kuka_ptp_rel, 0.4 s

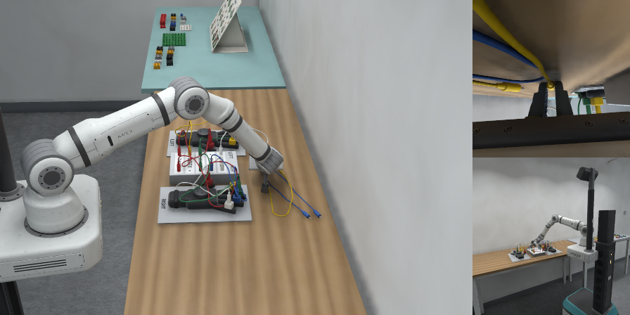R joints -14 68 73 83 48 51, 724 340 15, 16 80 -58, -98 19 1, 11. Torso joints 503. Base. Camera 247 -1302 1051, 19 84 -51, 98 -22 1

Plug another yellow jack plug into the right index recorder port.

PTP_REL {A1 0.02, A2 -5.02, A3 2.51, A4 -2.21, A5 0.38, A6 3.30}
GRIP(0.0)
